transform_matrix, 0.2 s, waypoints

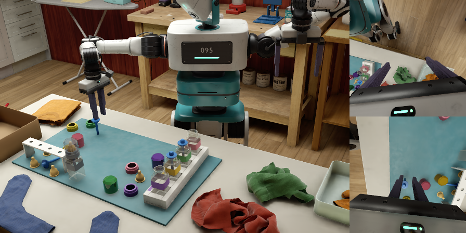R 251 -448 128, 1 0 -100, 87 -49 0, 32. L 288 333 331, 0 0 -100, 0 100 0, 128. Base. Camera 1699 81 916, -87 -13 -48, -12 99 -5
right matrix: 0.487 0.874 0.005 0.251 0.874 -0.487 0.004 -0.448 0.007 0.003 -1.000 0.128; gripper: 0.032
left matrix: -1.000 0.000 0.000 0.288 0.000 1.000 -0.001 0.333 0.000 -0.001 -1.000 0.331; gripper: 0.128
base: 0.000 0.000 0.000

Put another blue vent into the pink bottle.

right matrix: 0.488 0.873 0.001 0.228 0.873 -0.488 0.000 -0.474 0.000 0.001 -1.000 0.123
left matrix: -1.000 0.000 0.000 0.288 0.000 1.000 0.000 0.333 0.000 0.000 -1.000 0.331
